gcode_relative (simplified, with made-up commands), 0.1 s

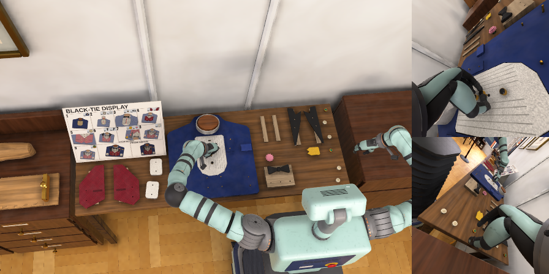R 399 -336 1002, 0 0 -100, 20 98 0, 17, tips 13 19 104, 13 60 105, 5 36 62. L 492 320 896, 0 0 -100, -50 87 0, 4, tips 15 -26 90, 15 -48 91, 5 -36 59. Base. Camera -232 482 2761, 40 -7 -91, -10 -99 3

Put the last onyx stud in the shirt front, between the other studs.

T1 G91 G1 X0.0 Y0.0 Z0.0 A0.0 B0.0 C0.0 S16.9
T2 G91 G1 X0.0 Y-0.1 Z-0.7 A-0.2 B0.0 C0.0 S1.8
